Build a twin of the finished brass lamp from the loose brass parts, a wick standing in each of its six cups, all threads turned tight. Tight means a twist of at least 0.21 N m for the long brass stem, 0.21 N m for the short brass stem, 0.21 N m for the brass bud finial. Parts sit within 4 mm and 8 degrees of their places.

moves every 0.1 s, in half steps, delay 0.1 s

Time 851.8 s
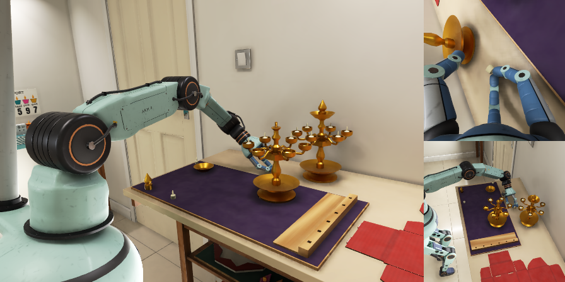C516 R553601509563566459444575535036t500440648i505502643m489506647e473523467

Rt500510500i497499498
Rt500510500i498500499
Rt500510500
Rt500509500i499501500
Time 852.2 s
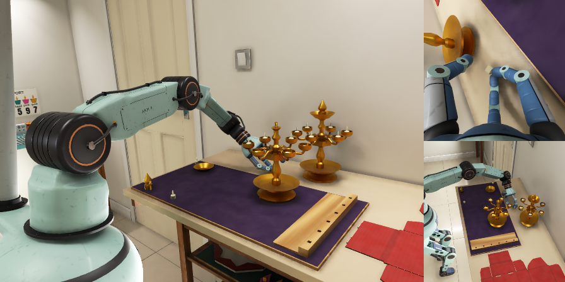C516 R553601509563566459444575535027t500452648i504501643m488506647e473523467

hold
hold
hold
hold
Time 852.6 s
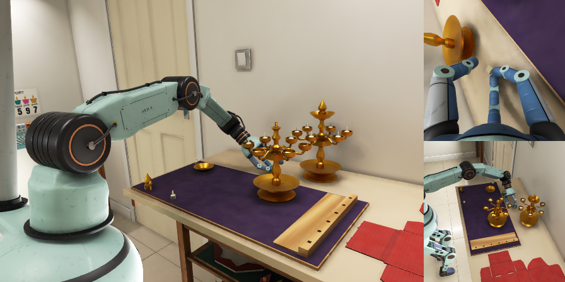C516 R553601509563566459444575535023t500459648i504501643m488506647e473523467

R496490502
R490480502
R478476501504500505500
R468476502508500512500
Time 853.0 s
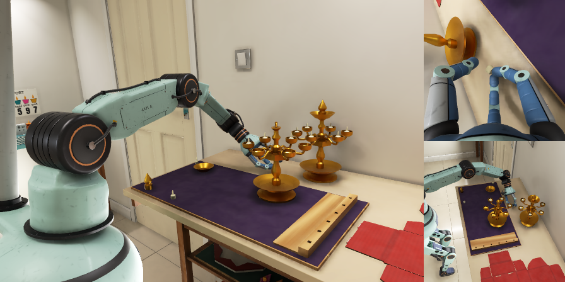C516 R551597509563567460443574536023t500460648i504501643m488506647e472518467

R458480500512500521500
R453488500517500527500
R453492498519502531500
R453494498519502531500
